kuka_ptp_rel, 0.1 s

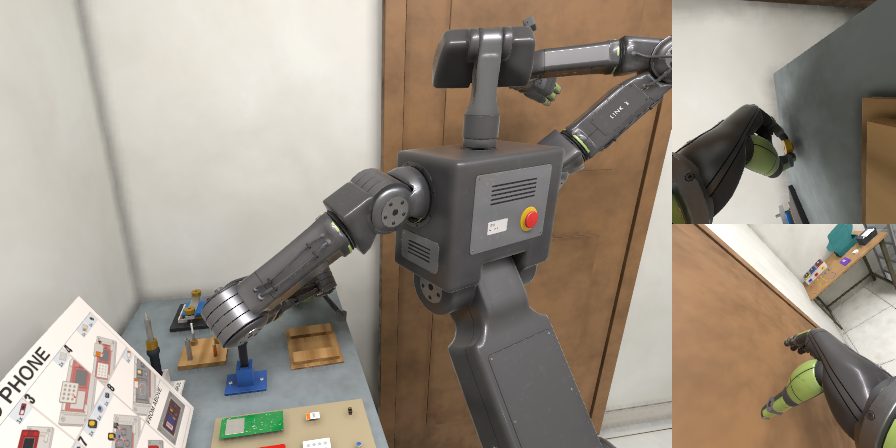R joints 34 144 30 141 -81 115 15, 215 -384 585, 82 -55 -14, -57 -80 -20, 96, tips 15 -12 123, 21 106 124, 4 106 125, -13 107 122, -28 104 102. L joints 10 59 -54 126 -18 -51 13, 415 243 18, 63 45 -63, -58 81 0, 10, tips 15 -30 124, 15 -65 125, 6 -45 62, -10 -43 56, -22 -42 51. Torso joints 434. Base. Camera -529 609 578, 84 -45 -32, -48 -88 -2

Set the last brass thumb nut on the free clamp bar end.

L: PTP_REL {A1 -0.06, A2 -0.12, A3 0.00, A4 -0.27, A5 -0.14, A6 0.18, A7 0.06}
L: GRIP(0.0)
